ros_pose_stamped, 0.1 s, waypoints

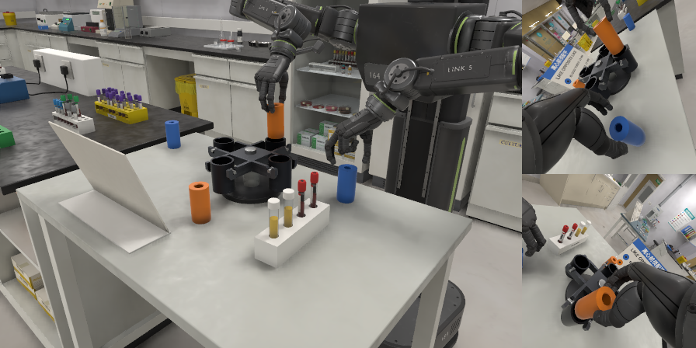R 455 -113 990, 0 -1 -100, 97 25 0, 35, tips 13 13 104, 20 61 105, 5 61 105, -9 36 48, -18 35 43. L 415 85 902, 0 0 -100, -71 71 0, 57, tips 13 -4 104, 20 -74 105, 5 -74 105, -9 -34 55, -18 -33 50. Base. Camera 1102 586 1241, -59 -69 -41, -75 66 -1
right_pose: {position: {x: 0.4550, y: -0.1127, z: 0.9897}, orientation: {x: 0.611, y: 0.792, z: -0.002, w: 0.003}}
right_gripper: {position: 0.0355}
right_thumb: {thumb_x: 0.0132, thumb_y: 0.0127, thumb_z: 0.1044}
right_index: {index_x: 0.0199, index_y: 0.0609, index_z: 0.1050}
right_middle: {middle_x: 0.0054, middle_y: 0.0607, middle_z: 0.1050}
right_ring: {ring_x: -0.0086, ring_y: 0.0360, ring_z: 0.0476}
right_little: {little_x: -0.0183, little_y: 0.0348, little_z: 0.0432}
left_pose: {position: {x: 0.4153, y: 0.0845, z: 0.9018}, orientation: {x: 0.383, y: -0.924, z: 0.000, w: 0.000}}
left_gripper: {position: 0.0569}
left_thumb: {thumb_x: 0.0128, thumb_y: -0.0042, thumb_z: 0.1045}
left_index: {index_x: 0.0204, index_y: -0.0737, index_z: 0.1054}
left_middle: {middle_x: 0.0053, middle_y: -0.0738, middle_z: 0.1054}
left_ring: {ring_x: -0.0087, ring_y: -0.0341, ring_z: 0.0550}
left_little: {little_x: -0.0182, little_y: -0.0328, little_z: 0.0500}
base: {forward: 0.0000, left: 0.0000, turn_left: 0.000}

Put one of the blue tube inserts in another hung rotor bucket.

right_pose: {position: {x: 0.4554, y: -0.1141, z: 0.9734}, orientation: {x: 0.609, y: 0.793, z: 0.002, w: 0.002}}
right_gripper: {position: 0.0208}
right_thumb: {thumb_x: 0.0137, thumb_y: 0.0218, thumb_z: 0.1033}
right_index: {index_x: 0.0192, index_y: 0.0566, index_z: 0.1041}
right_middle: {middle_x: 0.0054, middle_y: 0.0566, middle_z: 0.1038}
right_ring: {ring_x: -0.0089, ring_y: 0.0351, ring_z: 0.0485}
right_little: {little_x: -0.0181, little_y: 0.0347, little_z: 0.0431}
left_pose: {position: {x: 0.4160, y: 0.0836, z: 0.8829}, orientation: {x: 0.382, y: -0.924, z: -0.002, w: 0.002}}
left_gripper: {position: 0.0507}
left_thumb: {thumb_x: 0.0128, thumb_y: -0.0107, thumb_z: 0.1045}
left_index: {index_x: 0.0194, index_y: -0.0713, index_z: 0.1054}
left_middle: {middle_x: 0.0053, middle_y: -0.0709, middle_z: 0.1049}
left_ring: {ring_x: -0.0087, ring_y: -0.0341, ring_z: 0.0548}
left_little: {little_x: -0.0178, little_y: -0.0329, little_z: 0.0493}
base: {forward: 0.0002, left: 0.0003, turn_left: 0.000}
